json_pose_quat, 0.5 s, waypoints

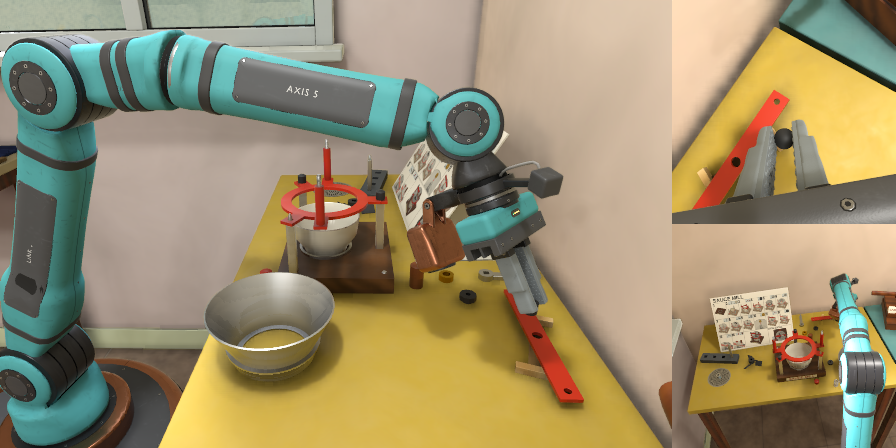R 319 -837 132, -13 -52 -85, -97 23 1, 16. Base. Camera -187 -900 455, 74 51 -43, 56 -83 -2
{"arm": {"position": [0.319, -0.837, 0.132], "rotation": [0.220, 0.597, -0.753, 0.170], "gripper": 0.016}, "base": [0.000, 0.000, 0.000]}

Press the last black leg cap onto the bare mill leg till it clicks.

{"arm": {"position": [0.328, -0.654, 0.250], "rotation": [0.218, 0.597, -0.753, 0.169], "gripper": 0.000}}
